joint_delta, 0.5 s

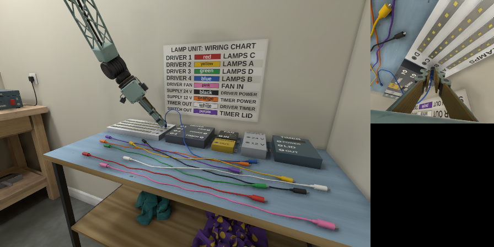R joints 2 49 101 -78 32 127, 927 -206 908, 31 -53 -79, 86 50 0, 12. Torso joints 145. Camera 185 -648 1155, 89 36 -29, 38 -92 0

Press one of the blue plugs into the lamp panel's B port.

R500502498512499489488
